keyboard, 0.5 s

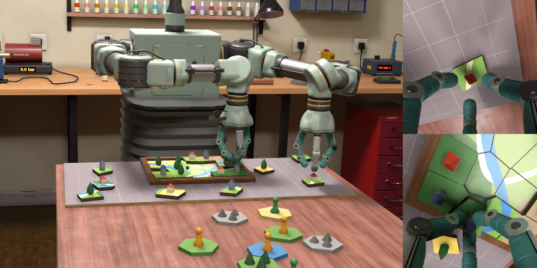R 110 492 1817, 0 100 0, -21 0 98, 10, tips 0 -14 146, 11 6 146, -12 6 146. L 319 483 1732, 0 100 0, 92 0 39, 35, tips 0 26 146, 22 -13 147, -22 -13 146. Base. Camera 1299, 1 23 97, 100 -3 0

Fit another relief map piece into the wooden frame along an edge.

R> a1 f9 w1 x10 L> d1 f25 s1 l1 x6 thumb 0 -1 -1 index -4 3 -2 middle 3 1 -1
